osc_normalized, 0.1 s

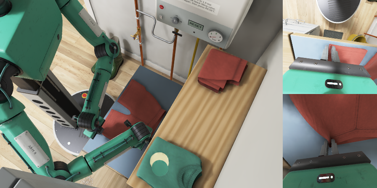R 555 -213 915, 2 5 -100, 32 95 6, 12. L 313 -206 914, 2 6 -100, 33 94 6, 11. Base. Camera 671 -475 2142, -14 38 -91, 98 21 -6

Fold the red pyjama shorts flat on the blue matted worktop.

[0.001, 0.008, -0.004, 0.000, 0.000, 0.000, 0.81, 0.005, 0.001, 0.001, 0.000, 0.000, 0.000, 0.82, 0.000, 0.000, 0.000]
